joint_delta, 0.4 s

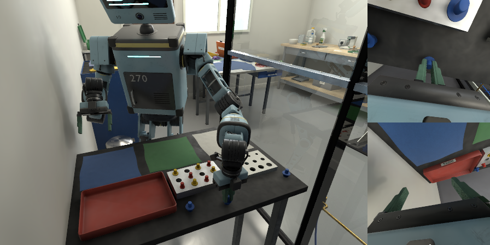R joints 29 13 -22 137 13 -103 14, 432 -141 195, 63 22 -75, -33 94 -1, 110. L joints 65 33 -38 50 49 -89 33, 571 428 29, -1 -1 -100, -51 86 0, 13. Torso joints 489. Base. Camera 1164 374 629, -88 -15 -45, -17 99 -2

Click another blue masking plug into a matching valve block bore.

L499535519601516428535496
